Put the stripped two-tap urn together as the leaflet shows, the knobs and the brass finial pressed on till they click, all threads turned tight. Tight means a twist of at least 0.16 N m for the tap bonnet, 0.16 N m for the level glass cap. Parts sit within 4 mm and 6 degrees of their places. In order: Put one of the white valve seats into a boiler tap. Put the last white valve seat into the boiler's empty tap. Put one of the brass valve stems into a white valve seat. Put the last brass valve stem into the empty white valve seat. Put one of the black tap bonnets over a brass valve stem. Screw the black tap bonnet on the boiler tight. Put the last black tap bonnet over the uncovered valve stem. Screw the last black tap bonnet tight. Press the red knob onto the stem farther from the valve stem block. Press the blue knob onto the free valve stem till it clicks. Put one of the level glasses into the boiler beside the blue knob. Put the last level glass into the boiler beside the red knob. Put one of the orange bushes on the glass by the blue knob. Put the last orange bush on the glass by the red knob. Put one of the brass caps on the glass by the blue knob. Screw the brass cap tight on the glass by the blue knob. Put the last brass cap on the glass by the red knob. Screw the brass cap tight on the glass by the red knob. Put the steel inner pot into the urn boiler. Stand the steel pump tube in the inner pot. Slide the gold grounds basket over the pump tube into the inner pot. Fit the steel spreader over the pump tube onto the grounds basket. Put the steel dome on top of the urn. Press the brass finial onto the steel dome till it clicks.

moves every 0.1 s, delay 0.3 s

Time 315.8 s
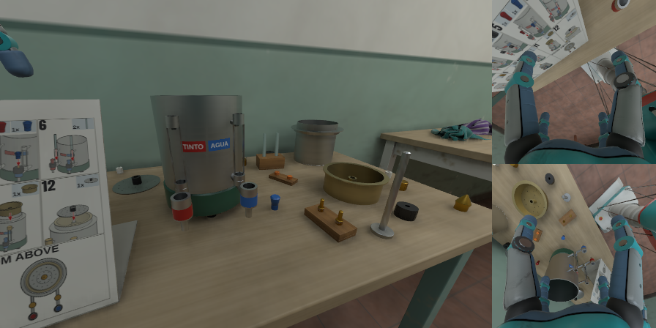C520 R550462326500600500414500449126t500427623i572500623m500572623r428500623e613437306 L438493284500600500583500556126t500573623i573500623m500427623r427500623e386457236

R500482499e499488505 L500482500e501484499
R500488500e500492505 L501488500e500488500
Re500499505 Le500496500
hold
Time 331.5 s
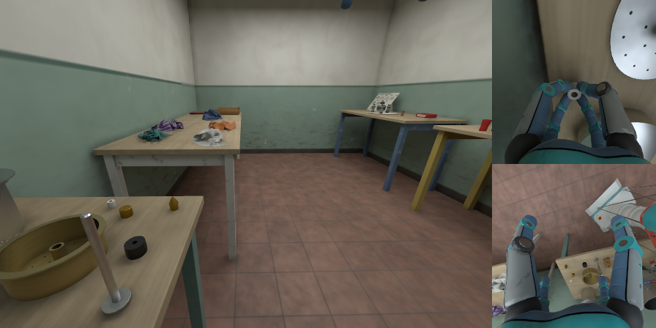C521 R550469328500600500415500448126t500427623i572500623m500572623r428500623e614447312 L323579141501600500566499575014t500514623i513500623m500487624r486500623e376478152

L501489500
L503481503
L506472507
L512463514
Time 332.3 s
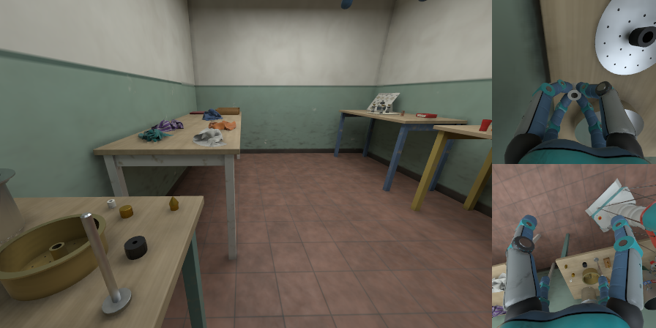C521 R550469328500600500415500448126t500427623i572500623m500572623r428500623e614447312 L326567145500600500566500575012t500513622i512500623m500488623r487500622e380466148

L526452531
L527454532
L528455532
L529456535500499499500
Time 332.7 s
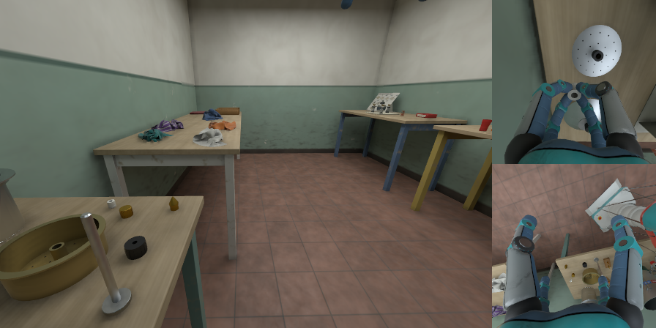C521 R550469328500600500415500448126t500427623i572500623m500572623r428500623e613447312 L336546157500600500566500575012t500513622i512500623m500488623r487500622e392452137

L530458535
L530460536
L530462537e501500499
L532464539e496503502
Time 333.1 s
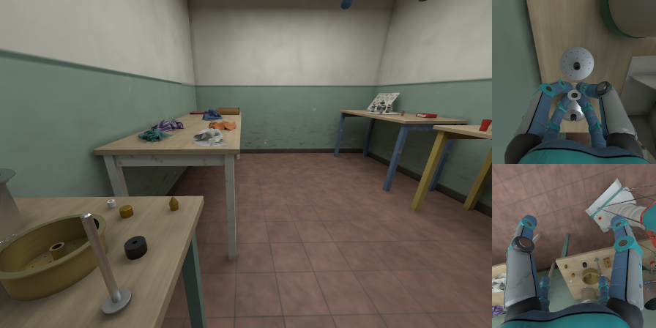C521 R550469328500600500415500448126t500427623i572500623m500572623r428500623e613447312 L348526172500600500566500575012t500513622i512500623m500488623r487500622e401446132

L533465541500499500500e490504507
L533468541
L533470542
L534474543
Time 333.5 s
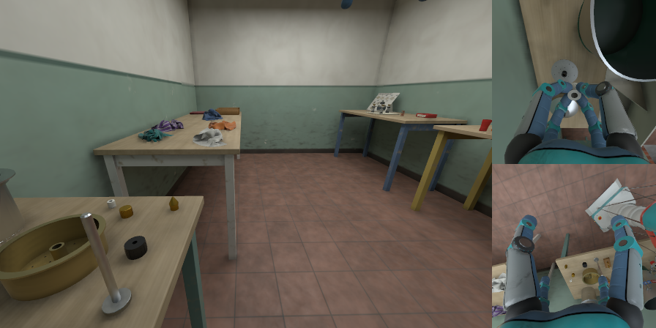C521 R550469328500600500415500448126t500427623i572500623m500572623r428500623e613447312 L361510190500600500565500576012t500513622i512500623m500488623r487500622e402445131

L535477545500499499500
L536480546
L536484547
L536491547500499500500e469516562
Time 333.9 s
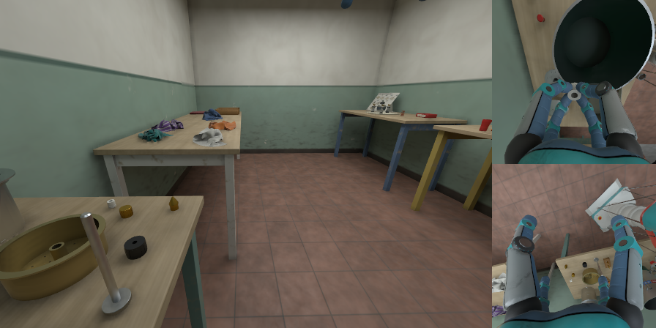C521 R550469328500600500415500448126t500427623i572500623m500572623r428500623e613447312 L375497209499600500564501576012t500513622i512500623m500488623r487500622e393448139

L535496546
L533502542
L530508538500500500500
L526514533
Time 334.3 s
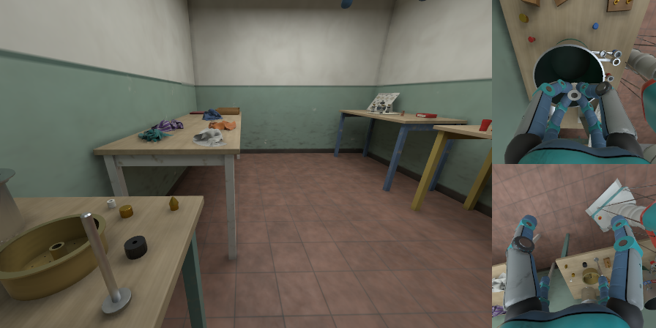C521 R550469328500600500415500448126t500427623i572500623m500572623r428500623e614447312 L391490230500600500563500577012t500513622i512500623m500488623r487500622e377455162

L523519530
L520524526
L517528522
L514532517
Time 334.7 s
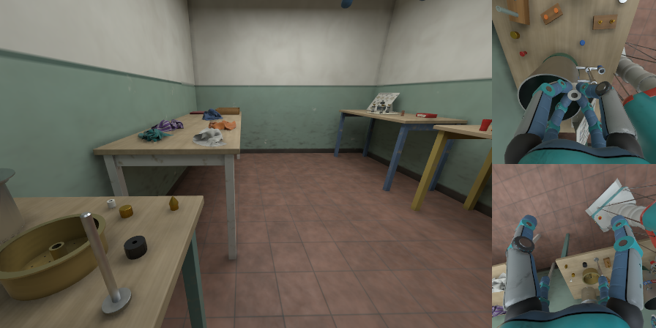C521 R550469328500600500415500448126t500427623i572500623m500572623r428500623e614447312 L404494248500600499563501577012t500513622i512500623m500488623r487500622e372460186

L510534513
L506530507
L504524503
L502516501
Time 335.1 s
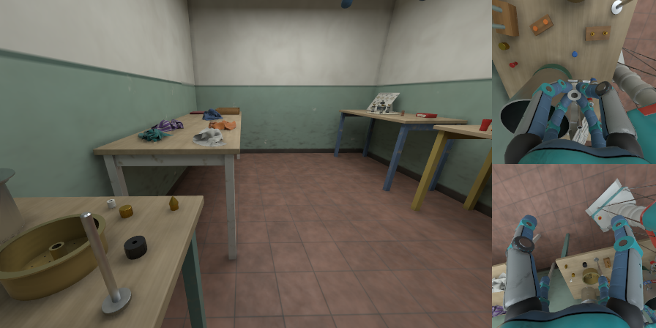C521 R550469328500600500415500448126t500427623i572500623m500572623r428500623e614447312 L411507258500600499563501578012t500513622i512500623m500488623r487500622e372467200

L501510500
hold
hold
hold
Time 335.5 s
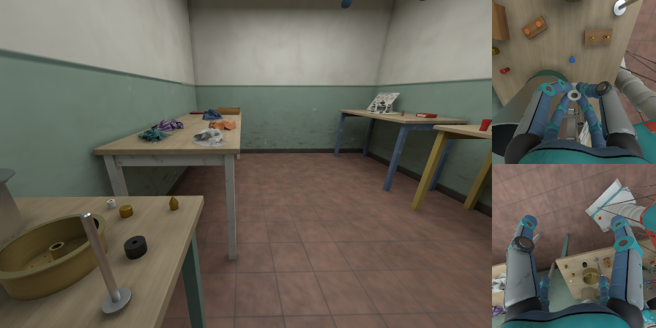C521 R550469328500600500415500448126t500427623i572500623m500572623r428500623e614447312 L413518261500600500563500577012t500513622i512500623m500488623r487500622e372473203

R500497499 L500496499
R500490499e499497504 L500490499e500495500
R501481499e498491506 L501482499e501491501
R501476499e497486506 L501475500e501487502
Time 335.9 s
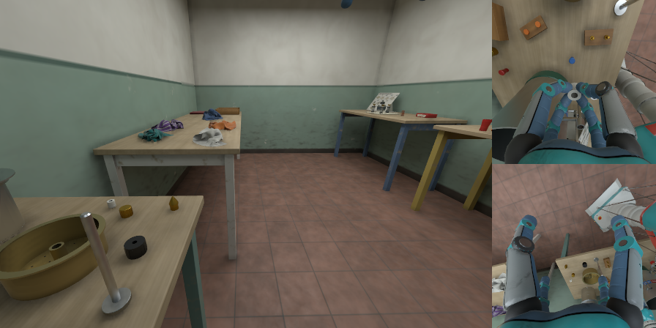C521 R550469328500600500415500448126t500427623i572500623m500572623r428500623e613446312 L413519261500600500563500577012t500513622i512500623m500488623r487500622e372473202

R501474499e497483504 L500473499e501486502
R500475499e498480501 L500475500e501485501
R500480499e500481500 L500481499e501487501
R500483499e501482499 L501483499e501488501
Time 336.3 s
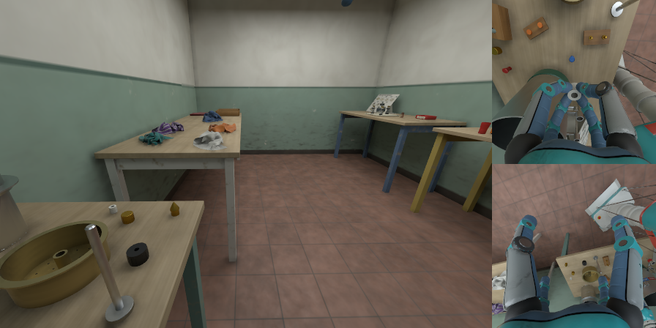C521 R547465327500600500413500451126t500427623i572500623m500572623r428500623e608446311 L407516265500600500566500575012t500513622i512500623m500488623r487500622e364473208

R500487500e503484499 L501487500e501490501
L500494500e501496501
Le500500500
hold
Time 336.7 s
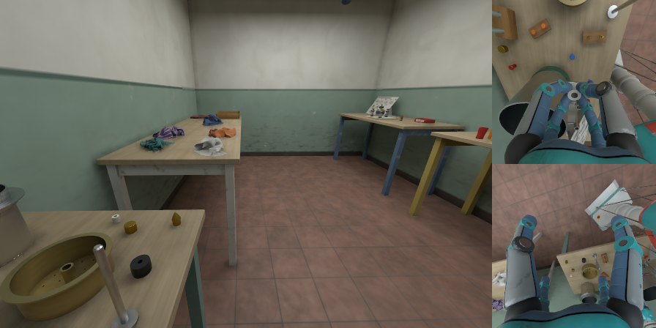C520 R551462326500600500413500450126t500427623i572500623m500572623r428500623e612444311 L411513263500600500565500576012t500513622i512500623m500488623r487500622e369473206

R501498499
hold
B500500501
B500500505
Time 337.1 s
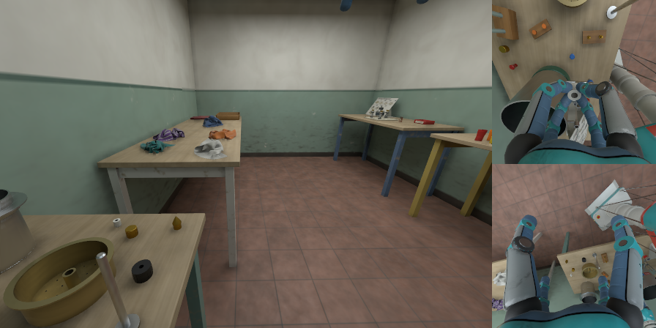C521 R548469329500600500414500450126t500427623i572500623m500572623r428500623e609450315 L409520265500600500565500576012t500513622i512500623m500488623r487500622e367480208

B499500513
B499500522
R500498498 L501498497 B499501530
B499502537
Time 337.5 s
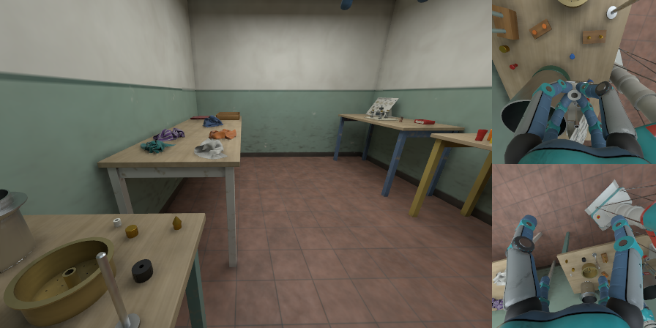C521 R547469329500600500414500449126t500427623i572500623m500572623r428500623e609449315 L408519265500600500564500577012t500513622i512500623m500488623r487500622e367479207

L499499500500499500500 B499503545
L499499500 B498504552
L500499499 B498505558
B498507563
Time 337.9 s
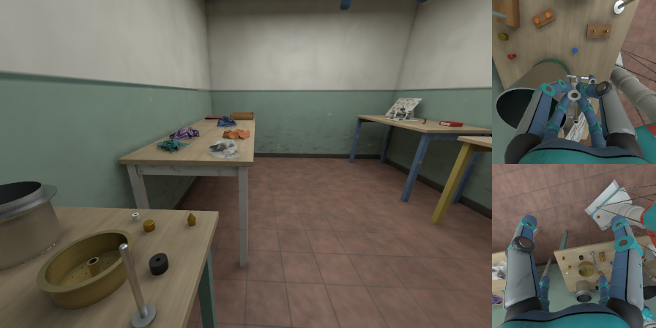C521 R551465326500600500414500449126t500427623i572500623m500572623r428500623e612446312 L412516260500600500564500577012t500513622i512500623m500488623r487500622e371476203

R499499500 B498509568
B497510575
L500499499 B497512578
B498515582
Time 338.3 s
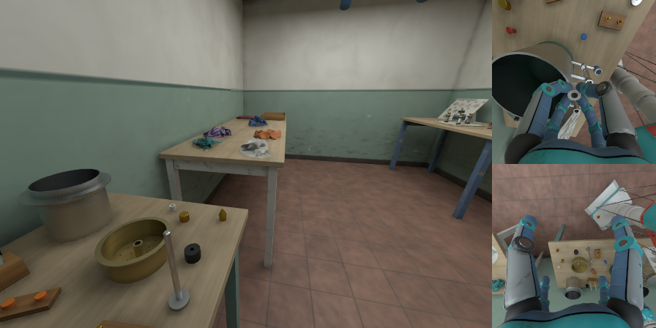C521 R547468327500600500415500447126t500427623i572500623m500572623r428500623e609448315 L410518258500600500561500579012t500513622i512500623m500488623r487500622e371478200

R499499500 L499499499 B498517581
Lt500484491i476501484r523501485 B498520579
B497522580
B497525576
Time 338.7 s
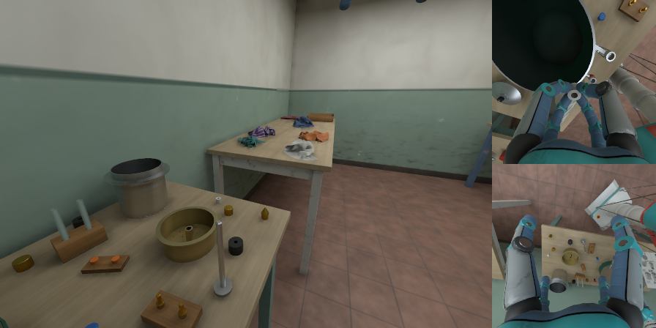C521 R546465328500600500415500447126t500427623i572500623m500572623r428500623e608446317 L409515259500600500561500579012t500513622i512500623m500488623r487500622e370476201

B496528573
R500499499 B496530573
Li476501484r523501485 B496533571
Li476501484r523501485 B496536563
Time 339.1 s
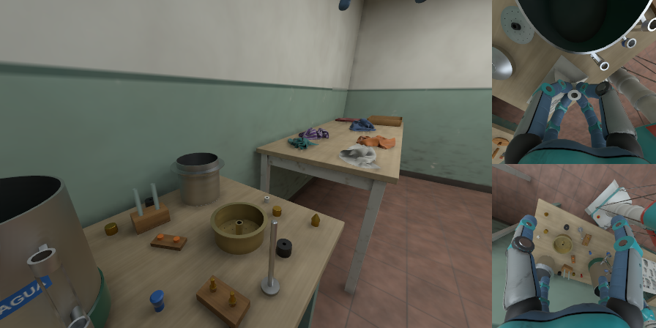C521 R544463327500600500415500447126t500427623i572500623m500572623r428500623e606444315 L407514258500600500561500579012t500513622i512500623m500488623r487500622e368474199

Li476501484r523501485 B496538556
Li476501484r523501485 B496540553
Li476501484r523501485 B495542544
Li476501484r523501485 B495544539
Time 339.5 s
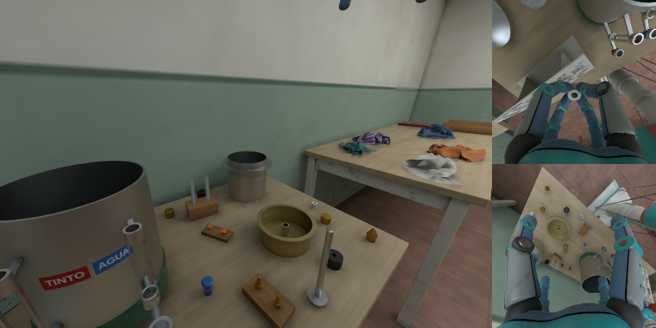C521 R548464323500600500414500449126t500427623i572500623m500572623r428500623e610445310 L410515257500600500563500577012t500513622i512500623m500488623r487500622e370475200

Li476501484m499524484r523501485 B495545544
Li476501484m499524484r523501485 B496547539
L499499501i476501484m499524484r523501485 B497548532
R500499500 Lt500484490i476501484m499524484r523501485 B499549527
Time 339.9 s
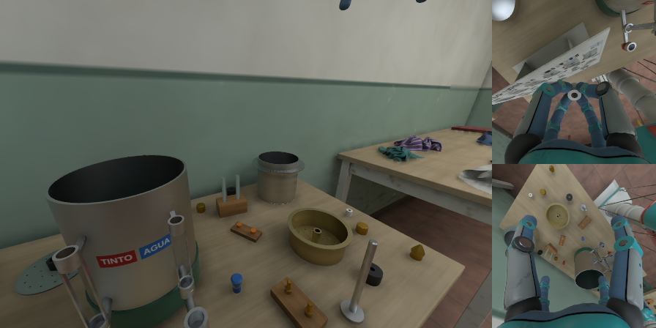C521 R548469327500600500414500448126t500427623i572500623m500572623r428500623e610450313 L410520260500600500563500578012t500513622i512500623m500488623r487500622e370480202

Li476501484m499524484r523502485 B500550519
Li476502484m499524484r523502485
R502498498 Li476502484m499524484r523502485
Li476502484m499524484r523502486
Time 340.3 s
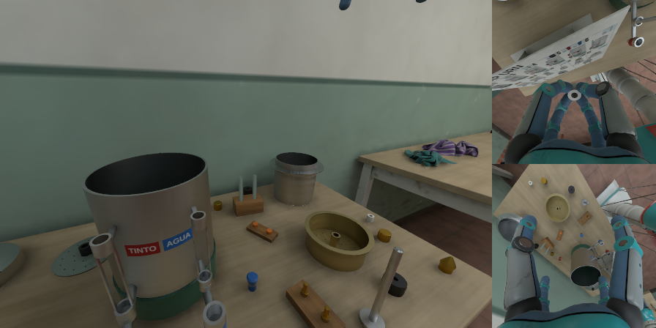C521 R549466325500600500414500449126t500427623i572500623m500572623r428500623e611446312 L410516259500600500563500578012t500513622i512500623m500488623r487500622e370476201

L500499500i476502484m499524484r523502486
Li476502484m499524484r523502486
Li476502484m499524484r523502485
R502499498 Li476502484m499524484r523502485
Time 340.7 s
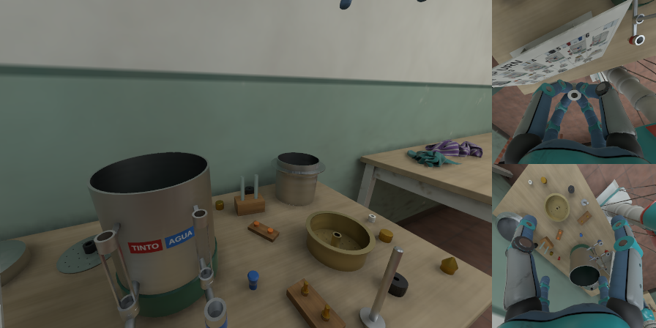C521 R550466324500600500414500450126t500427623i572500623m500572623r428500623e611446311 L411516260500600500564500577012t500513622i512500623m500488623r487500622e370476203

Li476502484m499524484r523502485
Li476502484m499524484r523502486
Li476502484m499524484r523502486 B500500500
L503499499i476502484m499524484r523502485
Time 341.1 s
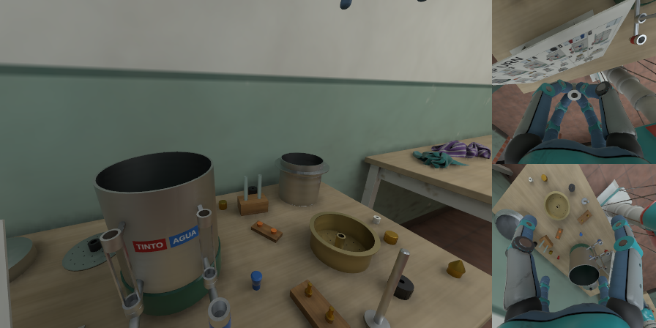C521 R550466324500600500414500450126t500427623i572500623m500572623r428500623e612446310 L411516260500600500564500577012t500513622i512500623m500488623r487500622e370476203

L506500495500501500500i476502484m499524484r523502485
R504498499500501500500 L514504502500504500500i476502484m499524484r523502485
R504500501 L521507505500506500500i476502484m499524484r523502486
R502499498 L529509500500509500500i476502484m499524484r523502486
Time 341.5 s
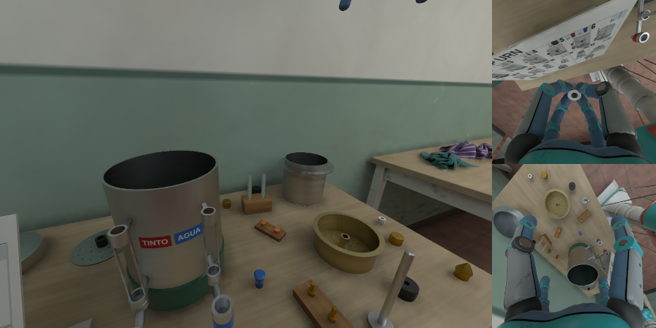C521 R550466323500600500413500450126t500427623i572500623m500572623r428500623e612446310 L411516260500600500564500577012t500513622i512500623m500488623r487500622e370476203

R499498496 L535511495500513500500i476502484m499524484r523502485
R498498499 L540515499500519500500i476502484m499524484r523502485
R498499502 L543520504500527500500i476502484m499524484r523502485
L543522507501533499500i476502484m499524484r523502485
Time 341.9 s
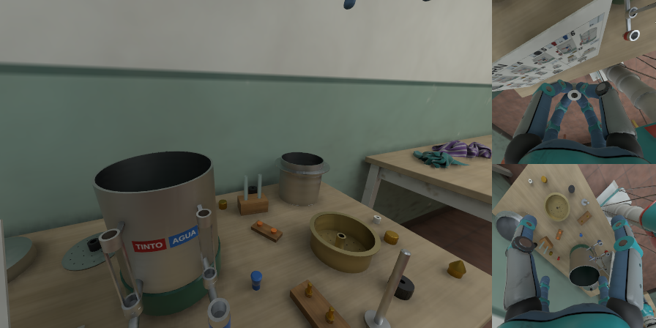C521 R551466323500600500413500450126t500427623i572500623m500572623r428500623e613446309 L420520261500600499571500571012t500513622i512500623m500488623r487500622e372479209

R500499499 L543522508501537499500i476502484m499524484r523502485
L541522510500537500500i476502484m499524484r523502486
R500499500500499500500 L536522512500533500500i476502484m499524484r523502486
L533523515500529499500i476502484m499524484r523502485
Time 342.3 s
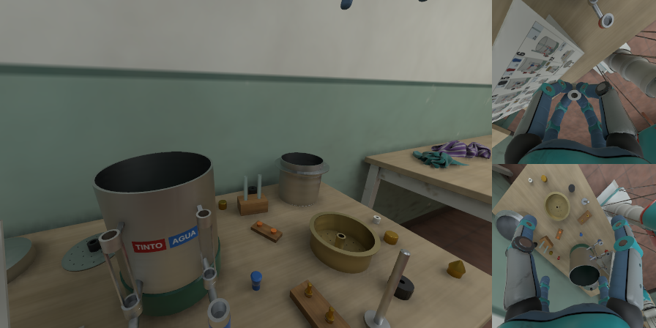C521 R550466324500600500413500450126t500427623i572500623m500572623r428500623e612446310 L438529263500600500592500538012t500513622i512500623m500488623r487500622e379486223

L529523517501524499500i476502484m499524484r523502485
L525523517501518499500i476502484m499524484r523502485
L522523517501513500500i476502484m499524484r523502485
L516522514501509500500i476502484m499524484r523502485
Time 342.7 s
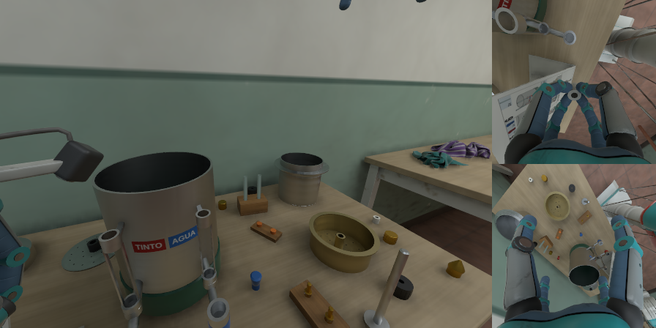C521 R550466324501600500414500449126t500427623i572500623m500572623r428500623e611447311 L455539269500600499599500487012t500513622i512500623m500488623r487500622e391492237

L510518510500506500500i476502484m499524484r523502485
L505514506500503499500i476502484m499524484r523502485
L502510502i476502484m499524484r523502485
L500505500i476502484m499524484r523502485
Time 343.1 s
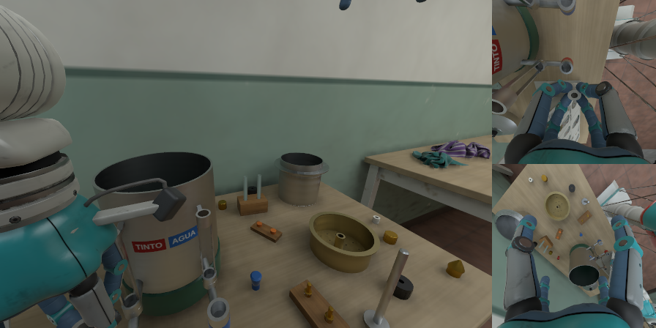C521 R550466324500600500414500449126t500427623i572500623m500572623r428500623e611447311 L464550276500600500594500466012t500513622i512500623m500488623r487500622e400497243

Li476502484m499524484r523502485
Li476502484m499524484r523502485
Li476502484m499524484r523502485
Li476502484m499524484r523502485
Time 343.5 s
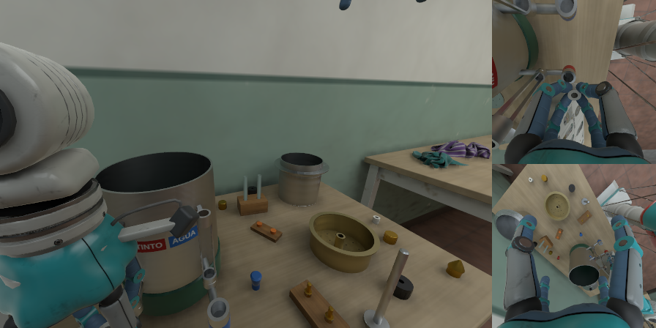C521 R550466324500600500414500449126t500427623i572500623m500572623r428500623e611447311 L465555278501600500593499463012t500513622i512500623m500488623r487500622e402500244

Li476502484m499524484r523502485
Li476502484m499524484r523502485
Li476502484m499524484r523502485
Li476502484m499524484r523502486
L500500500i476502484m499524484r523502486
L500501502i476502484m499524484r523502485
